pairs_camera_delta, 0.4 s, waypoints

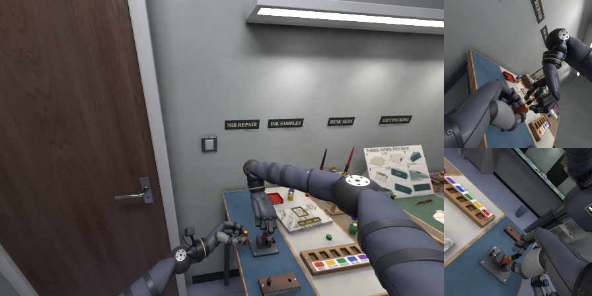R 163 297 572, 0 93 36, 29 35 -89, 19, tips 15 29 125, 24 64 126, 6 64 125, -10 40 66, -22 39 60. L 77 311 547, 99 9 -9, -11 36 -93, 12, tips 15 -32 124, 21 -58 125, 4 -59 125, -12 -56 121, -27 -55 109. Base. Camera 594, 0 -93 -36

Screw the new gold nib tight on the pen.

R: position x=+1 y=+0 z=+1 rotation rx=+0.1 ry=+0.3 rz=-0.4 grip=-11 thumb thumb_x=+0 thumb_y=+6 thumb_z=+0 index index_x=-1 index_y=-7 index_z=+0 middle middle_x=+0 middle_y=-5 middle_z=+0 ring ring_x=+0 ring_y=+0 ring_z=+0 little little_x=+0 little_y=+0 little_z=+0 | L: position x=+1 y=+0 z=+1 rotation rx=+0.0 ry=+0.0 rz=+0.1 grip=-12 thumb thumb_x=+0 thumb_y=-11 thumb_z=-3 index index_x=-1 index_y=+8 index_z=-3 middle middle_x=+0 middle_y=+3 middle_z=-1 ring ring_x=+0 ring_y=+1 ring_z=-1 little little_x=+0 little_y=+0 little_z=+0 | base forward=+0 left=+0 turn_left=+0.0
